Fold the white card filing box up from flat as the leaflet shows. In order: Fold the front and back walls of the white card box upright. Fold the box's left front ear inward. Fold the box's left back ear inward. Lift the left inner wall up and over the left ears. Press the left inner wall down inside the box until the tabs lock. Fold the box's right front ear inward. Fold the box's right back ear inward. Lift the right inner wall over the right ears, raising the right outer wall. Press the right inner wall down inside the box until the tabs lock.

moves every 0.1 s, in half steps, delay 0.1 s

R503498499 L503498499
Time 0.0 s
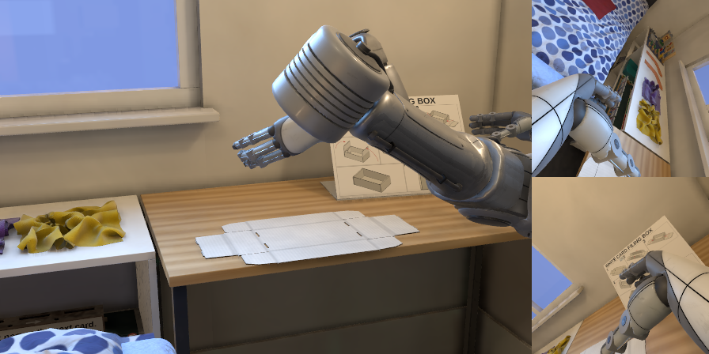C516 R628573607402517507505489599104t509490633i525612635m507613635r489613631e729635559 L503557529451526583573460555104t509510633i525388635m507387635r489387631e523522423

R503494499 L503494499
R503484499e500486500 L501484498e498486504
R502472496e499474497 L502470496e499470502
R502458496e501462498 L504458497e498460504
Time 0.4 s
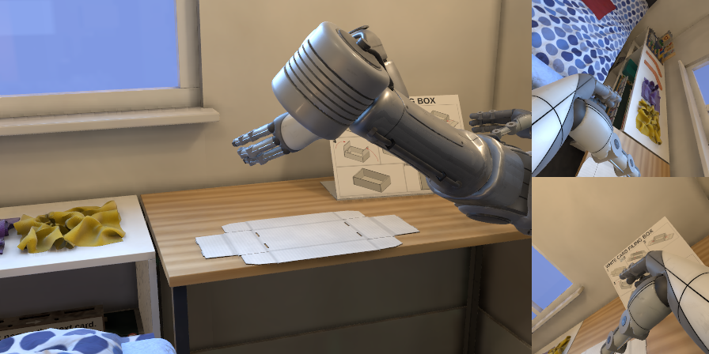C516 R628570607402517507505489599104t509490633i525612635m507613635r489613631e729634559 L503554529451526583573460555104t509510633i525388635m507387635r489387631e523521423

R504450497e500454504 L504450497e499458502
R503446499e499452506 L503446499e499458502
R503452499e498456504 L503452499e498458504
R501458498e500460500 L501456498e496460503
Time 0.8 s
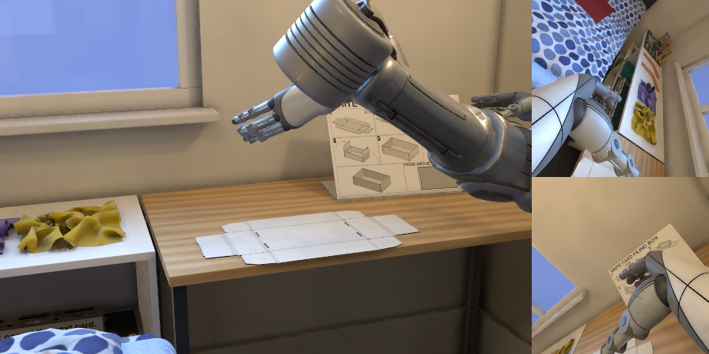C516 R628560607402517507505489599104t509490633i525612635m507613635r489613631e728624560 L503544529451526583573460555104t509510633i525388635m507387635r489387631e523512423

R503458499e501460498 L502458496e496460503
R504458497e501458498 L504458497e498458504
R504458497e501460498 L504458497e498458504
R503456499e500460500 L503456499e498460504
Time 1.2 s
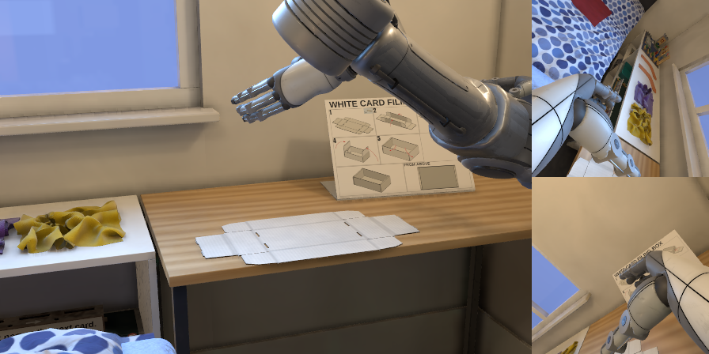C516 R628551606402517507505489599104t509490633i525612635m507613635r489613631e728615560 L503535529451526583573460555104t509510633i525388635m507387635r489387631e523503423

R501458498e500460500 L503458499e496460503
R501462498e501462498 L504460497e496460504
R504460497e501462498 L502458496e496460503
R504458497e501460498 L501458498e498458504
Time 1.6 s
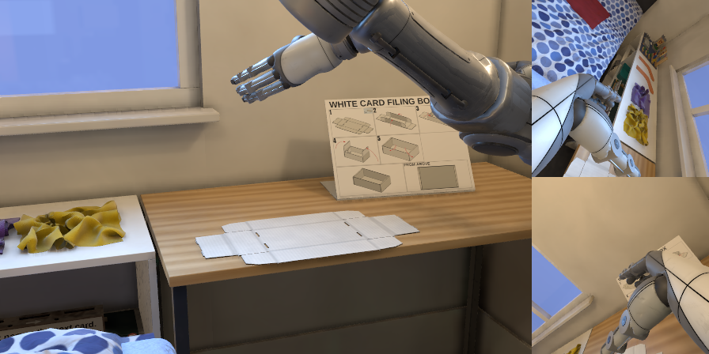C516 R628542607402517507505489599104t509490633i525612635m507613635r489613631e728606560 L503526529451526583573460555104t509510633i525388635m507387635r489387631e523495423

R504468497e502466492 L503466499e495458506
R503482499e502480492 L504480497e495470506
hold
hold
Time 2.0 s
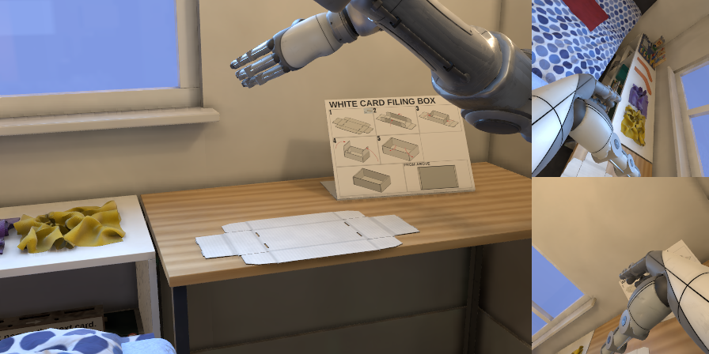C516 R628537607402517507505489599104t509490633i525612635m507613635r489613631e729599559 L503521529451526583573460555104t509510633i525388635m507387635r489387631e523486423

hold
hold
hold
B502503502
B507513510
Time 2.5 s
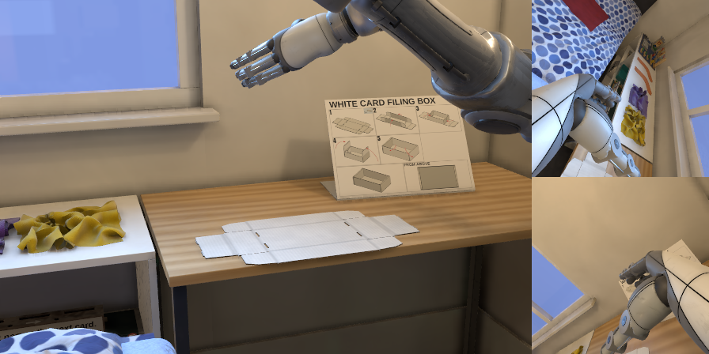C516 R628537607402517507505489599104t509490633i525612635m507613635r489613631e729599559 L503521529451526583573460555104t509510633i525388635m507387635r489387631e523486423

R498498499 B514527521
B521539530
B524545535
B524545535
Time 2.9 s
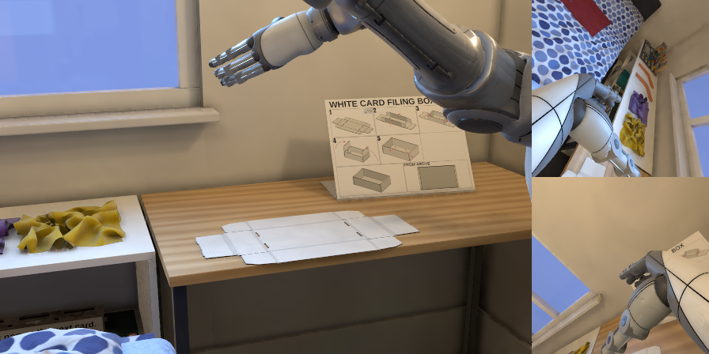C516 R611537609401516502500489599104t509490633i525612635m507613635r489613631e712599567 L490520524447526580570460559104t509510633i525388635m507387635r489387631e514486420

B520537530
B514525520
L518490495 B506511509
hold
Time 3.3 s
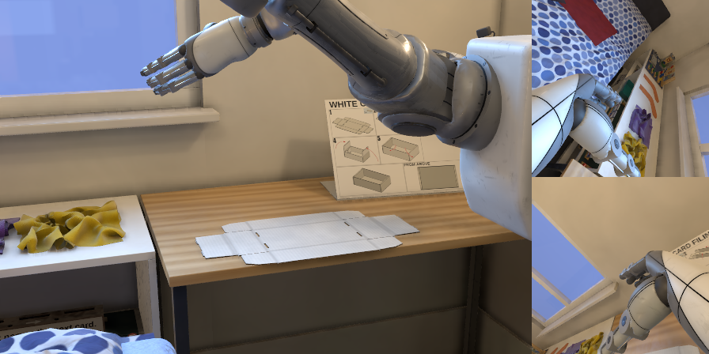C516 R578537610402517493491489599104t509490633i525612635m507613635r489613631e685599577 L465522515440526576564460565104t509510633i525388635m507387635r489387631e502486414

hold
hold
hold
hold
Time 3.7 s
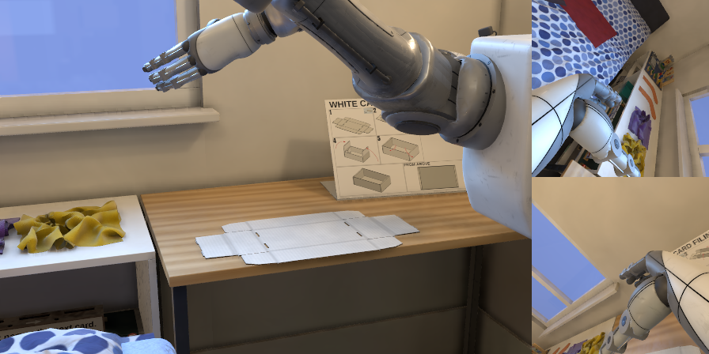C516 R579537610402516493491489599104t509490633i525612635m507613635r489613631e685599578 L467520515440526575564460565104t509510633i525388635m507387635r489387631e501486414

hold
hold
hold
hold
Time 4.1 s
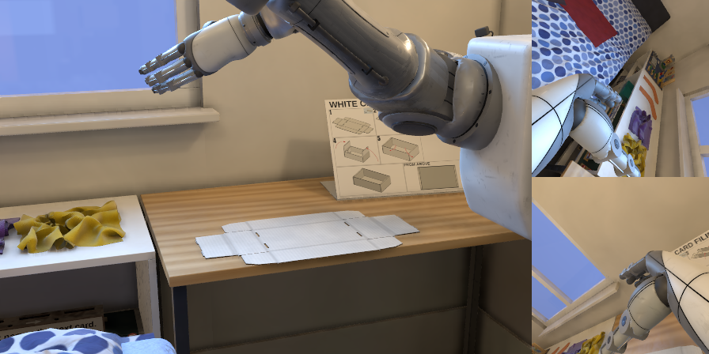C516 R578537610402517493491489599104t509490633i525612635m507613635r489613631e684599578 L466521515440526575564460565104t509510633i525388635m507387635r489387631e501486414

hold
Li499500500m500507500r500502500
Li496500500m499528494r499521500
Li493500500m499553474r499555485
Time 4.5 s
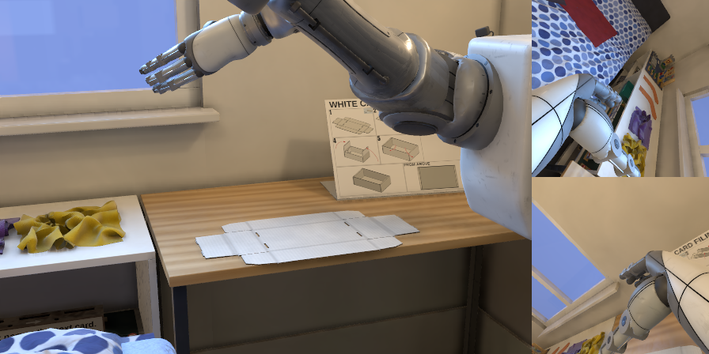C516 R578537610402517493491489599104t509490633i525612635m507613635r489613631e684599578 L466521515440526575564460565104t509510633i525387635m507389635r489387631e501486414

Li493500500m500553452r500561458
Lm501531459r501541445
Lm501509479r502513460
Lm501502492
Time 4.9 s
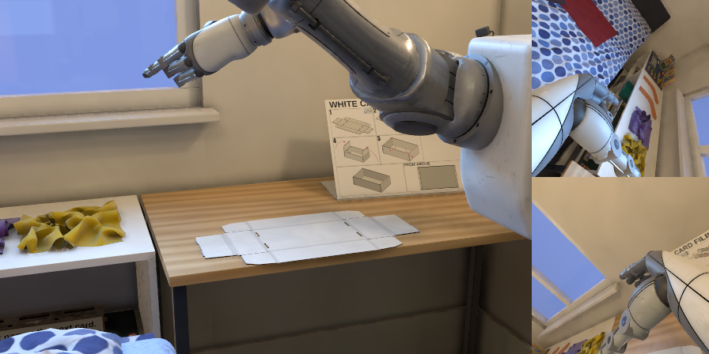C516 R578537610402517493491489599104t509490633i525612635m507613635r489613631e684599578 L466521515440526575564460565074t509510633i517388634m506452587r488457582e501486414

Lm500501494r500500495
Lr500500498
Lm500500498
hold
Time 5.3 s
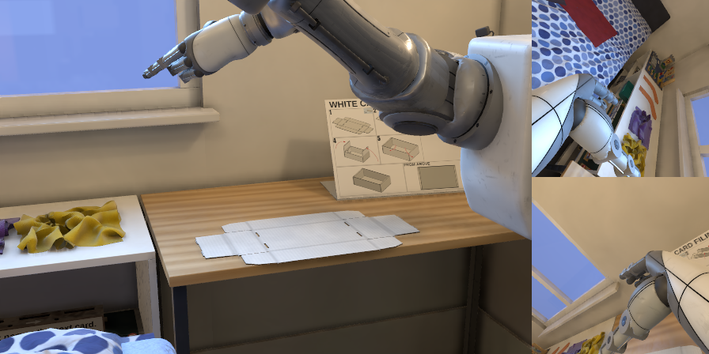C516 R578537610402517493491489599104t509490633i525612635m507613635r489613631e684599578 L466521515440526575564460565074t509510633i516388634m507453581r489457572e501486414

hold
Ri500501500
Rt499495498i500507497m500503498r500501500
Rt498486494i500517491m500512494r500507496
Rt497477487i500524485m500520487r500515491
Rt498477485i500525480m500519485r500522484
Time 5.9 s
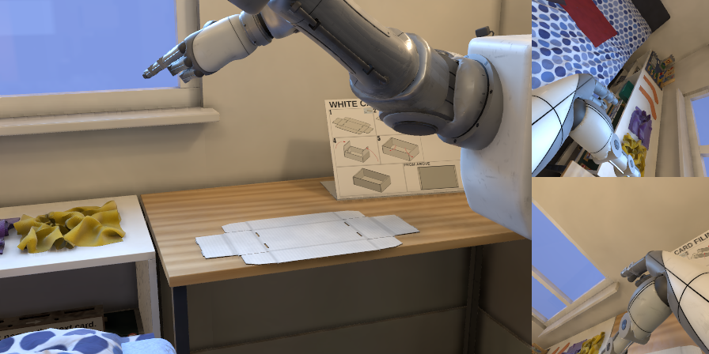C516 R578537610402517493491489599104t508480629i525622631m507621631r489618629e684599578 L466521515440526575564460565074t509510633i516388634m507453580r489457571e501486414

Rt499486488i500515484m500517484r500521483
Rm500511490r500512489
Rt500497497r500507493
Rm500502498
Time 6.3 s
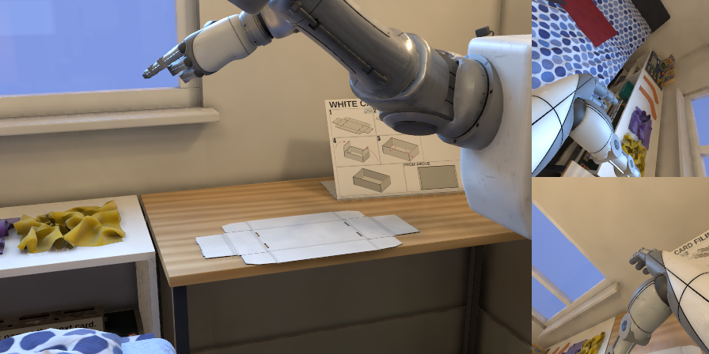C516 R578537610402517493491489599104t506462615i525642612m507642613r488641611e684599578 L466521515440526575564460565074t509510633i516388634m507453580r489457571e501486414

Rt500499499
hold
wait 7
R521514506487492507500 L499508506503496495500
R542530514478484513500 L495520515505494489500
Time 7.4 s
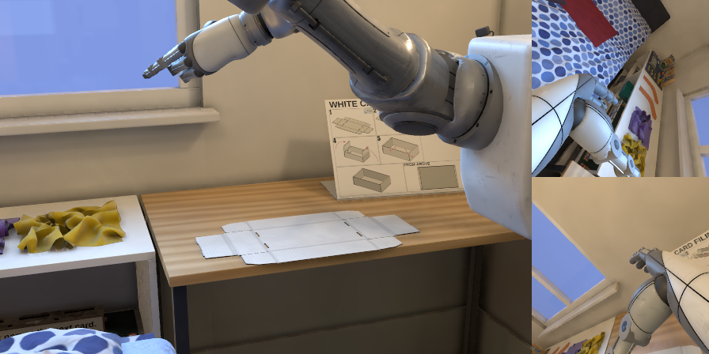C516 R578537610402516492490490599104t506461615i525643612m507643612r489643608e684599578 L466521515439526575564459565074t509510633i516388634m507453580r489457571e501486414

R550538520474480516500 L495524520508492488500
R547536519471480517500e541524462 L496524518508492488500
R544534515471480517500e526526461 L494524517507492486500
R540532513471482517500 L492524516507492486500
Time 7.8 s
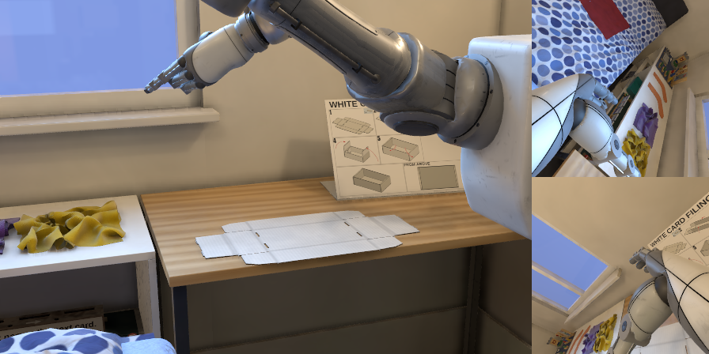C516 R589545614403499474474510596104t506461615i525643612m507643612r489643608e696605569 L464528520438528573554449566074t509510633i516388634m507453580r489457571e493488421

R536532513471484517500 L495524515508492488500
R532532512470484516500 L495522515508492488500
R530530511470484516500 L494522517507494486500
R527530509469486518500 L494522517507494486500
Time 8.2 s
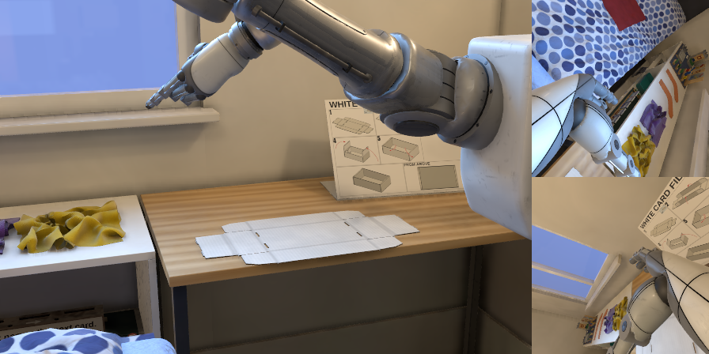C516 R596552617408481465460527588104t506461615i525643612m507643612r489643608e697610562 L462533524437530571545440566074t509510633i516388634m507453580r489457571e488489427

R522528509469488518500 L495522515506494487500
R519524507470490516500 L495522515506494487500
R518524504468490515500 L496522516509494487500
R516522504468490515500 L496522516509494487500
